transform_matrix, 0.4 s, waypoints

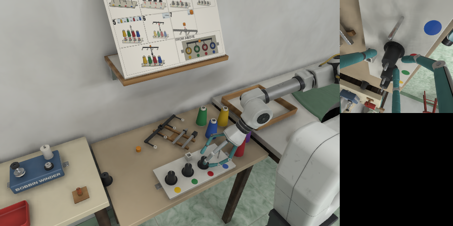R 372 -21 54, 16 54 -82, -97 24 -2, 45, tips 0 -52 198, 17 9 201, -13 7 199. Camera -61 409 787, 68 -38 -63, -48 -88 2
matrix: -0.187 -0.970 0.158 0.372 -0.803 0.243 0.545 -0.021 -0.566 -0.025 -0.824 0.054; gripper: 0.045; thumb: 0.000 -0.052 0.198; index: 0.017 0.009 0.201; middle: -0.013 0.007 0.199

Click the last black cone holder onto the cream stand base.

matrix: -0.017 -0.999 -0.034 0.384 -0.860 -0.003 0.511 0.049 -0.511 0.037 -0.859 0.101; thumb: 0.000 -0.055 0.199; index: 0.014 0.008 0.199; middle: -0.014 0.008 0.199
